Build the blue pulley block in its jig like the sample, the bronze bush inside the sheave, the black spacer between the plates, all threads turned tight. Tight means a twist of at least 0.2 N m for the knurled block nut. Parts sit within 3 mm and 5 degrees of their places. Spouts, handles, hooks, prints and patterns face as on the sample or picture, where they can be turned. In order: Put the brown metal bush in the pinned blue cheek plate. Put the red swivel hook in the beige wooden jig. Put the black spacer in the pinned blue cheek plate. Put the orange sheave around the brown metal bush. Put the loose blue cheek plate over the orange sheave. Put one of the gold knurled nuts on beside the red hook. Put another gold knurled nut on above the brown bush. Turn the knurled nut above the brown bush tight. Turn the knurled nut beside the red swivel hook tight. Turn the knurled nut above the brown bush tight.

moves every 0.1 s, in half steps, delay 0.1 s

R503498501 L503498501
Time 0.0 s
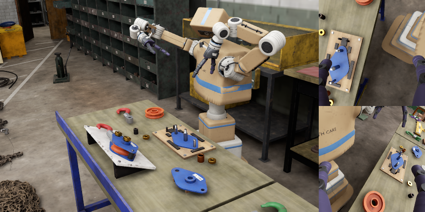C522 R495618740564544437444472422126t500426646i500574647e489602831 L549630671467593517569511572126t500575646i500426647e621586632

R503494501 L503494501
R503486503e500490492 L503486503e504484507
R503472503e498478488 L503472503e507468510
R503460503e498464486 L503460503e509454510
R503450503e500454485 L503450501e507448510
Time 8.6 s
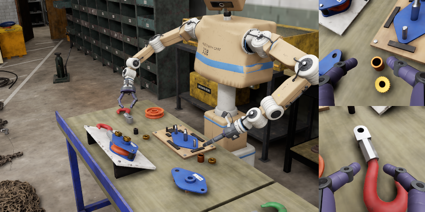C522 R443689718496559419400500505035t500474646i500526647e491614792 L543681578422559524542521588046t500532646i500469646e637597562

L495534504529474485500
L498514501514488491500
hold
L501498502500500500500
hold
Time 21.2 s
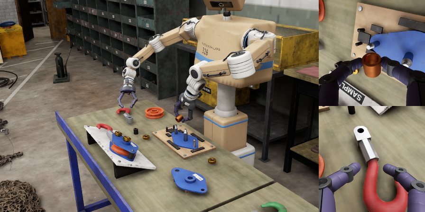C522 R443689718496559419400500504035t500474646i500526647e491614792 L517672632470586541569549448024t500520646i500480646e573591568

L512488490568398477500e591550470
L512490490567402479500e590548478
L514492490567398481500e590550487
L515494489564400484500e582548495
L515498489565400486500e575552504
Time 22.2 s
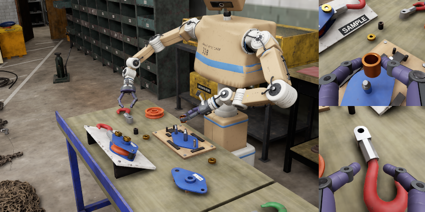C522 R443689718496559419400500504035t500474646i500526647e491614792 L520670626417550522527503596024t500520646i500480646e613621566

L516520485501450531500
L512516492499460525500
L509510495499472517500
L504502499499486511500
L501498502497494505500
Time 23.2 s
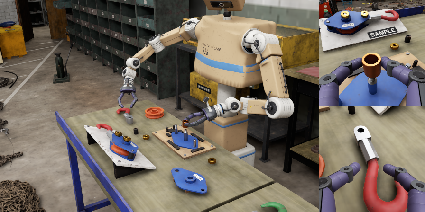C522 R443689718496559419400500505035t500474646i500526647e491614792 L523675622405529487486500599024t500520646i500480646e620646588

R502532479 L504528499
R501538475502498499500 L502530499
R501536477 L502534499
R502524480 L503536501
R505514490 L504542501
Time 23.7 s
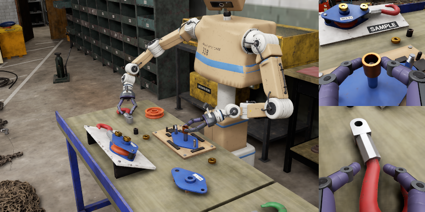C522 R442698713498559419400501503035t500474646i500526647e489620784 L523683621405529487486500599024t500520646i500480646e620647590

R503502497 L504544501
L504538501
L503526501
hold
L503502501
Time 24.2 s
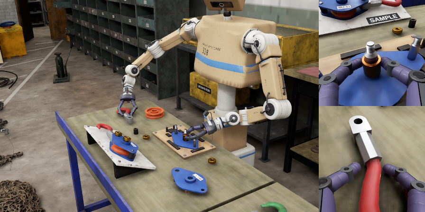C522 R442700712498560420400500503035t500474646i500526647e488621782 L523692622405529487486500599024t500520646i500480646e620649593

hold
hold
Rt500505500i500495500 L502498499t500491497i500513496
Lt500501500i500501500
Rt500505500i500495500 Lt500502500i500498500
Rt500505500i500495500 Lt500504500i500496500
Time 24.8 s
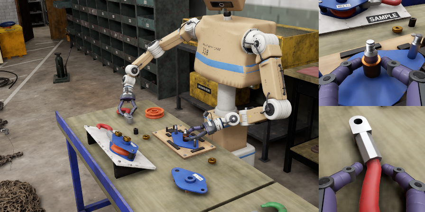C522 R442700712498560420400500503027t500478646i500522647e488621782 L523693622405529487486500599026t500521646i500478647e620649593

Rt500505500i500495500 Lt500508500i500493500
Rt500505500i500495500 Li500493500
Rt500505500i500495500 Li500496500
Rt500500499i500495500
Rt500501500i500499500
Rt500513495i500483493
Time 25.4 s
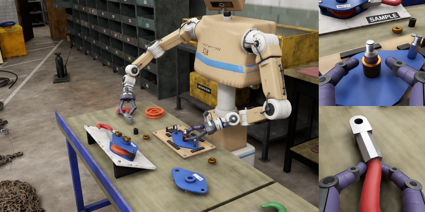C522 R442700712498560420400500503016t500483646i500516647e488621782 L523693622405529487486500599042t500530646i500471647e620649593

Rt500525488i500468482
Rt500531482i500458471
R502486499 L511494501
R503468501 L522486504
R512446492499498503500 L540474502
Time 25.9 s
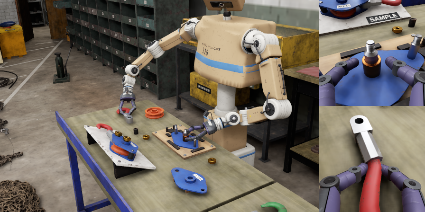C522 R442699712498560420400501503010t500487645i500514646e488621782 L524692622405529487486500599042t500530646i500471647e620649593

R530428476 L560462498500502500500
R553424461497496503500 L568454477501506497500
R571436446497494503500 L563454441500512494500e540418414
R584454434498492501500 L552456413499518490500
R589460428498492501500 L545456396498522488500
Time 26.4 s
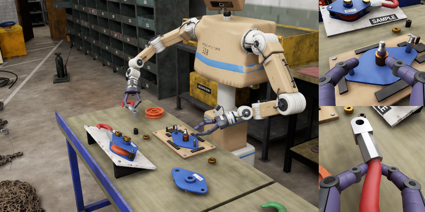C522 R453686704499560420400499500010t500487645i500514646e491615792 L538683615406533493492501600042t500530646i500471647e630639583

R587462431496492501500 L543456395498522486500
R590460432496492501500 L545456394498524486500
R590462432496492501500e495512485 L545456394500524485500
R588464433496492501500e490514476 L545458394500522485500
R586470433496492501500e490520468 L544458392500522485500
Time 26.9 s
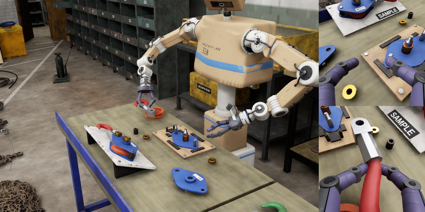C522 R475678685503559419400498494010t500487645i500514646e492617792 L548673588411544510512502599042t500530646i500471647e641602565

R583480437498494501500e494528460 L543458395498522486500
R582486439497494499500e496534453 L543458397498522486500
R578494442497492499500e499536450 L539460404500520485500
R568498450e500532454 L532466421500516487500
R553496461496496501500e503526461 L523474445500512492500
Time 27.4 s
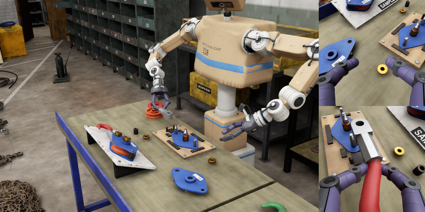C522 R495676668508558419401498488010t500487645i500514646e491625782 L559663562420555525530500595042t500530646i500471647e648582566

R533496479e501514477 L514486472
R515496495498498501500
R503492503 L501494502
L499496504
hold
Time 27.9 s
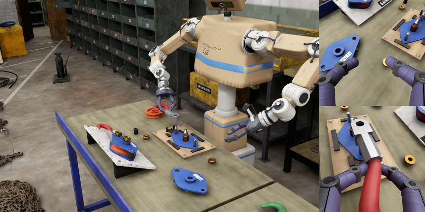C522 R501676663509558419401497487010t500487645i500514646e491629776 L561661556423557528534499594042t500530646i500471647e649581567

Rt500528484i500458471
hold
L502498506
hold
R500494506
